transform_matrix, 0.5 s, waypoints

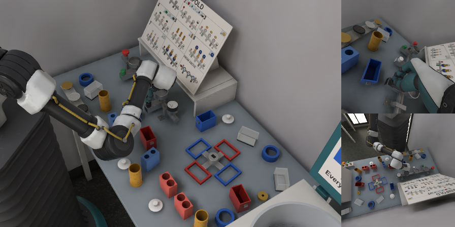R 431 -359 77, 0 0 -100, 65 76 0, 0, tips 16 43 124, 24 49 125, 7 48 125, -10 42 56, -22 42 51. Base. Camera -556 -792 1186, 63 22 -74, 33 -94 0
matrix: -0.756 0.655 0.003 0.431 0.655 0.756 0.004 -0.359 0.000 0.004 -1.000 0.077; gripper: 0.000; thumb: 0.016 0.043 0.124; index: 0.024 0.049 0.125; middle: 0.007 0.048 0.125; ring: -0.010 0.042 0.056; little: -0.022 0.042 0.051
base: 0.000 0.000 0.000

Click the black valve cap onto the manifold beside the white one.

matrix: -0.755 0.655 0.001 0.430 0.655 0.755 0.006 -0.358 0.004 0.005 -1.000 0.085; thumb: 0.017 0.058 0.118; index: 0.022 0.042 0.122; middle: 0.006 0.042 0.121; ring: -0.010 0.044 0.055; little: -0.021 0.041 0.051
